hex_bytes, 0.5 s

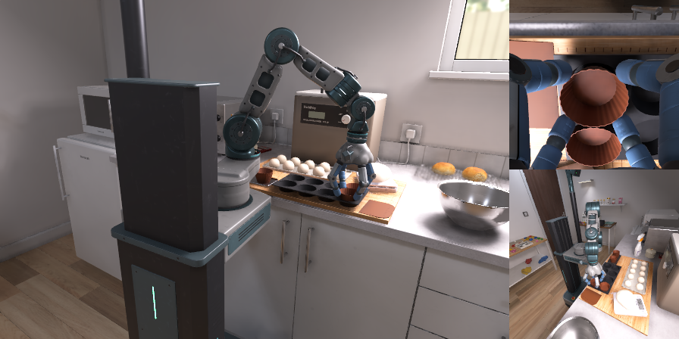R 313 369 947, 0 100 0, -23 0 97, 65, tips 0 -41 157, 41 0 158, 0 42 158, -43 0 158. Base. Camera 1281, 1 31 95, 100 -2 0

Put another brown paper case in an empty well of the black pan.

81B81573880080080090E8007C680884B80080B80084680B7BC800804800800800
